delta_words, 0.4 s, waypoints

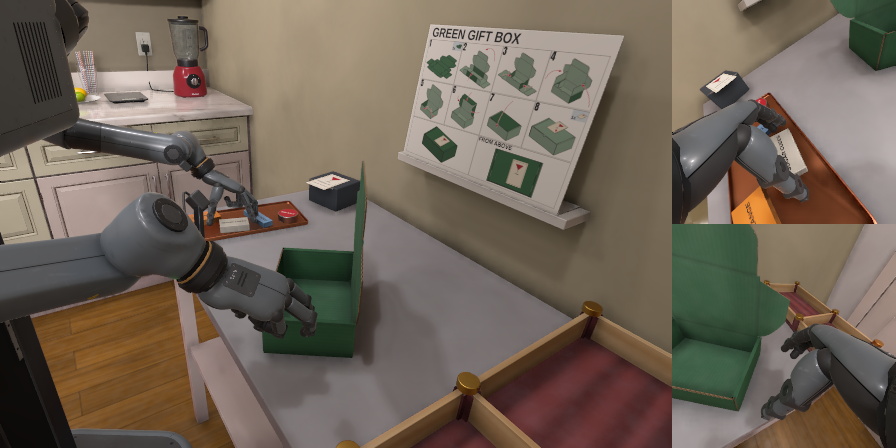R -73 393 480, 9 91 40, 98 0 -21, 84, tips 17 -4 124, 28 97 124, 6 97 125, -13 40 67. L -255 494 997, 7 97 -23, -96 0 -30, 96, tips 17 9 123, 29 -103 124, 6 -103 124, -13 -40 67. Base. Camera 529, 2 45 89, 100 -4 0

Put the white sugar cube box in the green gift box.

R right 0 close 1t500500499i500499500m500500500r500500500 L left 1 down 14 near 1 tipaway 0t500500500i500500500m500500500r500500500 B500500500
